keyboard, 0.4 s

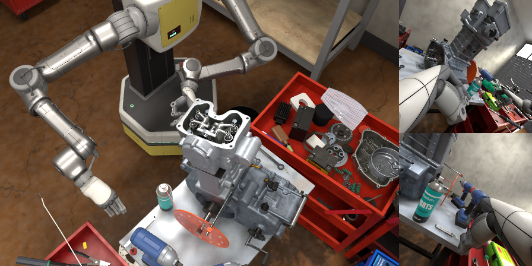R -255 1255 455, 34 91 -22, 66 -40 -63, 11, tips 16 31 122, 18 70 124, 7 47 80, -11 43 71. L -83 1195 755, -66 30 -69, -70 7 71, 0, tips 23 -48 87, 19 -52 135, 6 -47 81, -11 -43 72. Camera 1361, 1 86 51, 100 -1 0

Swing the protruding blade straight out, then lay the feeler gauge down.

R> a5 r1 x1 L> a1
